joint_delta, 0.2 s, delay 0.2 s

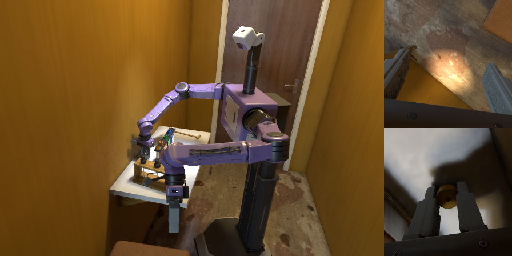R joints 87 28 64 71 76 74 -28, 581 -181 22, 1 0 -100, 76 -65 1, 25. L joints 137 74 39 86 42 103 -29, 501 610 256, 6 46 -89, -7 -88 -46, 94. Torso joints 811. Base. Camera 581 1222 879, -18 -89 -43, -98 17 5

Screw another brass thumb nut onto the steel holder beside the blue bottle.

R612583484633508562321475 L501501500501499501500500 B500500500
